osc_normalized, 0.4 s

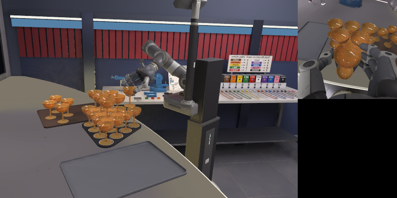R 58 546 240, 8 82 -57, 100 -9 0, 76, tips 0 -50 176, 30 44 178, 0 50 178, -30 45 178. Base. Camera -957 1402 575, 68 -67 -29, -69 -72 3

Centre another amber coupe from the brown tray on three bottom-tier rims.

[0.009, 0.066, -0.042, 0.000, 0.000, 0.000, 0.20, 0.000, -0.008, 0.000, 0.000, 0.000, 0.000, 0.000, 0.000, 0.000, 0.000, 0.000, 0.000, 0.000, 0.000, 0.000]
